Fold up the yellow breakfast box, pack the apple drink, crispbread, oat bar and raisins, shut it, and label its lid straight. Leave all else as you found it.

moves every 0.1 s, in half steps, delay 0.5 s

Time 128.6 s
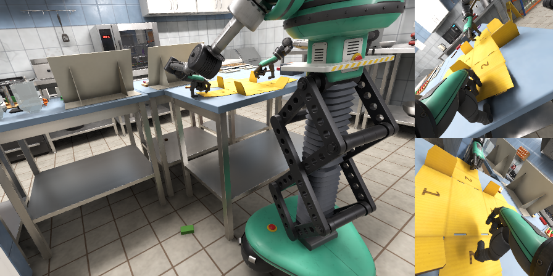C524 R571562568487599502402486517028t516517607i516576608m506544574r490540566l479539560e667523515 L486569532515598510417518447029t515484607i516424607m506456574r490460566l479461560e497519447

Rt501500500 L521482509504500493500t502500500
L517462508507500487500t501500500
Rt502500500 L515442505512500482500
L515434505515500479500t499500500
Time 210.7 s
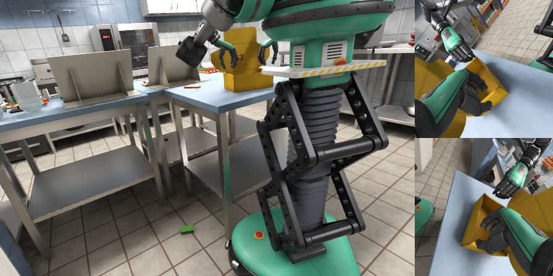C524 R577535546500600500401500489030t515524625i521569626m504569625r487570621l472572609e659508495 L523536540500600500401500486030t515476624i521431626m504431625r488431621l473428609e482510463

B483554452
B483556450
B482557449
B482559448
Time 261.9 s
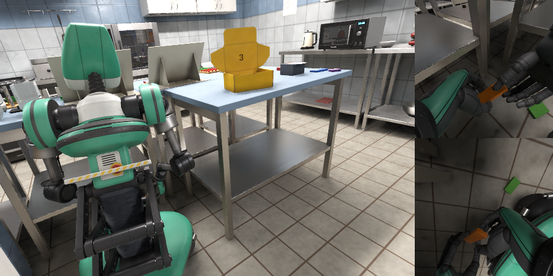C524 R388718526415552488553585497042t510512624i520570628m505569630r488564625l470565612e459631470 L376724525550586494506489401028t515477624i520434626m504434625r487436622l472410609e330635437

R518496500500500498500i500507500m500507501r500507501l501506499 L483494494
R555490500503500497500i500507500m500507501r499507500l501506499 L450486485
R583500494504498493500i500507499m500507500r499507500l501506499 L426480475
R591526487506498489500i500505499m500507500r499507500l501506499 L419476466
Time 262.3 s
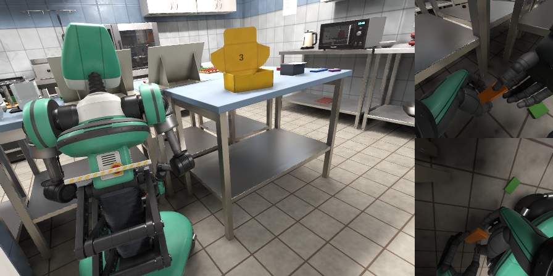C524 R388718526415552488553585497049t510514624i521578629m504578632r488573627l470573612e459631470 L376724525550586494506489401028t515477624i520434626m504434625r487436622l472410609e330635437

R586548480509498488500m500507500r500507500l501506498 L423474460500500498500
R587556476509498486500i500503500m500507500r500507499l501506498 L421474458
R585556476509496486500m500507500r500507499l501506498 L421474460
R585556478509496486500m500507499r500507499l500506498 L423474459
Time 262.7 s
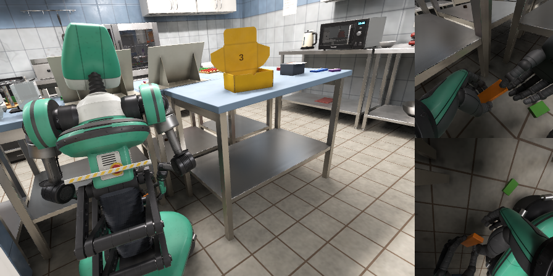C524 R395717526416554489554584498059t510514624i522589629m504587633r488582628l471581611e465629467 L370722523550586494506489401028t515477624i520434626m504434625r487436622l472410609e324633433

R581558477509498486500i500503500m500507499r499507499l500506498 L439480468
R575560476509498486500m500507499r499507499l499505498e508494500 L469490483
R565562473509498488500i500503500m500506499r499507498l499505498 L493498494
R555564471507498487500m500505499r500507498l499505498
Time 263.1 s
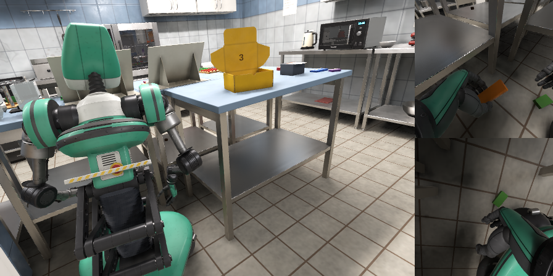C524 R413726521422561491561579503064t510514624i521590628m504596633r487591627l472589609e470626464 L354717516551586494506489401028t515477624i520434626m504434625r487436622l472410609e310628425

R543566471507498487500m500504499r500507498l499505498 Lt499489498i501507498r501503499
R531566472507498487500i500504499m500503499r500507498l499503498
R523566470506500489500i501505499m500503499r499507498l499502499
R521568472506500489500i501505499m500503499r499506498l499502499
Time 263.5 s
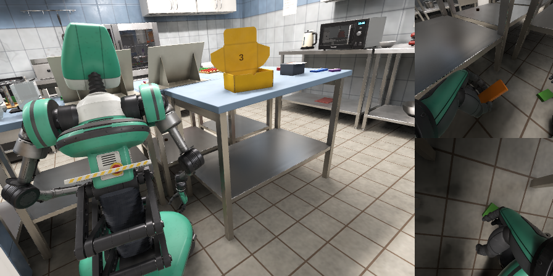C524 R429739517428569493568572509070t510514624i521592628m504605632r487600626l471596606e472625464 L344713511551586494507489401028t515477624i520434626m504434625r487436622l472410609e303624422

R516554475i500504499m500503499r500504498l500502499
R507528487503498495500i500503499m500503498r500503498l500502499
Ri500503499m500503498r500503498l500502499
Rm500503498r500505498
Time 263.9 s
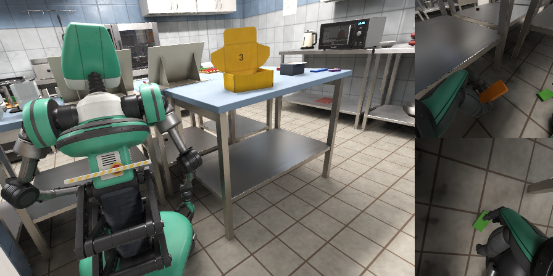C524 R437752511434575495573566514074t510514624i522596627m504610631r486609623l470601604e466629467 L344713511551586494507489401028t515478624i522435625m504435625r488436622l472410609e303624422

Rm500505498r500505497l499502499
Rt500499500i499503499m500503498r500502498l501503498
Rt500498500i500503499m500506497r499503498l500502499
Rm500506497r499506497l500502499
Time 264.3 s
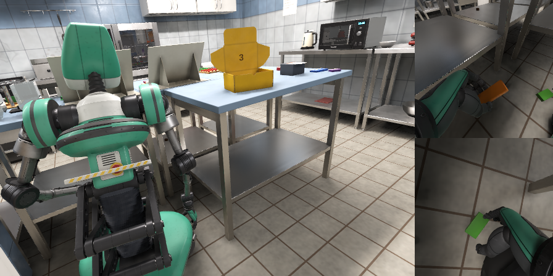C524 R439761507437577497576563517078t510514624i522601626m504614629r486615621l470603603e460631470 L344713511551586494506489401028t515478624i522435625m504435625r488436622l472410609e303624422

Ri501503499m500507497r499506497l499502499
Rt500499500m500506497r500504497
Rm500505497r500503498l499502499
Ri500503499m500505497r500504497l499502499
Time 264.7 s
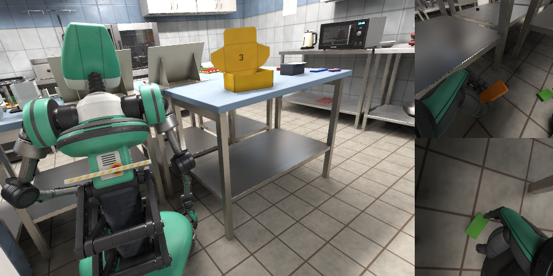C524 R440761507437578497576562517082t510514624i522603625m504618626r486619618l470606601e460631470 L344713511551586494506489401028t515478624i522435625m504435625r488436622l472410609e303624422

Rt500501500m500505497r500504497
Rt500502500i500503499m500505497r500503497l500502499
Ri500503499m500504497r500504497l500502499
Rm500504497r499504497l500502499
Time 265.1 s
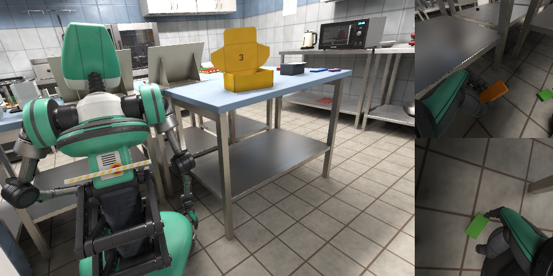C524 R440761507437578497576562517089t510512624i522605625m504627622r485625614l469608600e460631470 L344713511551586494506489401028t515478624i522435625m504435625r488436622l472410609e303624422

Ri500503499
Rt500499500i500503499l499502499
Rt500498500
Rt500497500i500503499
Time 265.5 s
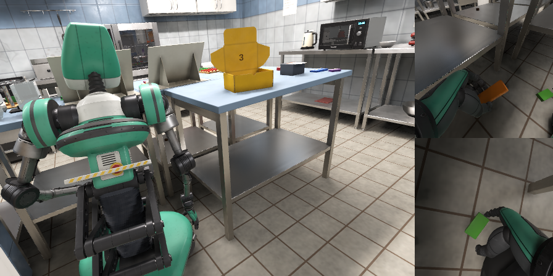C524 R440761507437578497576562517093t510513624i523608623m504633619r485630611l468610599e460631470 L344713511551586494506489401028t515478624i522435625m504435625r488436622l472410609e303624422

Rt500497500i501503499l500502498
Rt499497500i501503499l500503498 Lt501488498i499505499m500502500r500502499
Rt499497500
Rt499497500i501503499
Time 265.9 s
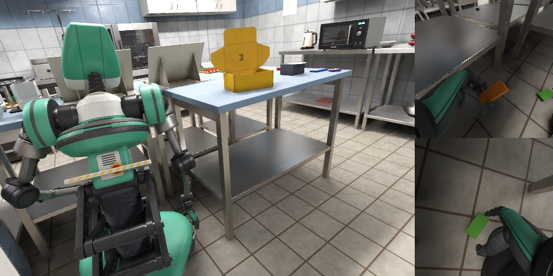C524 R440761507437578497576562517096t510513624i523611622m504636616r484633608l468611598e460631470 L344713511551586494506489401028t515478624i522435625m504435625r488436622l472410609e303624422

Rt500496500
Rt499496500
Rt500495500i500503499
Rt501494500
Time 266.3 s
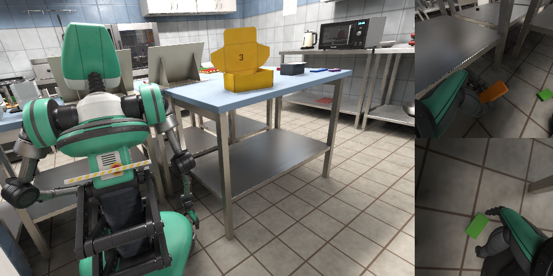C524 R440761507437578497576562517096t510509624i523615620m504636616r484633608l467614595e460631470 L344713511551586494506489401028t516477624i521435626m504434625r488436622l472410609e303624422

Rt502494500i500503499
Rt503494500 Lt499489498i500507498
Rt502495500
Rt500496499i500502498
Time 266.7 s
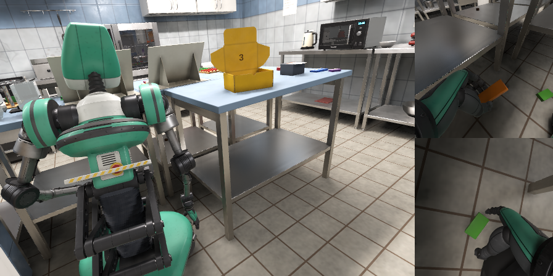C524 R440761507437578497576562517096t509502624i524619618m504636616r484633608l467615595e460631470 L344713511551586494506489401028t516477624i521434626m504434625r488436621l472410609e303624422

R500500500t497498499i500503498
R497506503501500504500t496499499i500504498
R496514507503500507500t499498500i501505497
R496518509503500507500i501502498
R493516505t500499500i500502499
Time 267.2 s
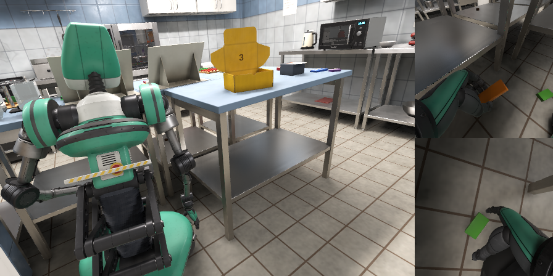C524 R440761507437578497576562517096t512495624i524620617m504636616r484633608l467615595e460631470 L344713511551586494506489401028t516477625i521435626m504434625r488436621l472410609e303624422

R489514502502498502500t498501500
R486512499i500503499
Ri500502499
Ri500502498
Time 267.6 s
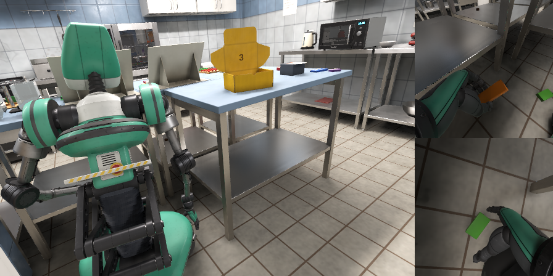C524 R439763508435576498575564517096t509492624i525625615m504636616r484633608l467615595e459632475 L344713511551586494506489401028t516477625i521435625m504434625r488435621l472410609e303624422

R500500500
Ri500502498
Ri501504497
Ri501504497
